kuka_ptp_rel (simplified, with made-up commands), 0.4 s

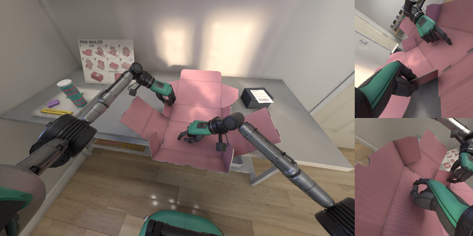R joints 41 30 -47 103 66 -64 -32, 455 11 782, 2 12 -99, 21 97 13, 0, tips 33 78 94, 28 109 121, 5 40 64, -9 37 59, -22 38 54. L joints 65 29 -39 60 90 -81 -82, 624 157 854, 18 -14 -97, 5 99 -14, 0, tips 15 -41 124, 21 -53 125, 4 -55 125, -12 -50 122, -28 -51 109. Torso joints 214. Base. Head 10 38. Camera 154 15 1263, 67 14 -73, 17 -98 -3

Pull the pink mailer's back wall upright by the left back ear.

R: PTP_REL {A1 -0.06, A2 -0.05, A3 -0.01, A4 -0.28, A5 0.10, A6 0.10, A7 -0.23}
R: SET_index({index_x 0.6, index_y -1.5, index_z 1.1})
L: PTP_REL {A1 -10.44, A2 11.99, A3 -0.19, A4 28.31, A5 -7.42, A6 12.87, A7 8.22}
L: SET_thumb({thumb_x -0.8, thumb_y 0.6, thumb_z 1.3})
L: SET_middle({middle_x -0.2, middle_y 1.5, middle_z 0.1})
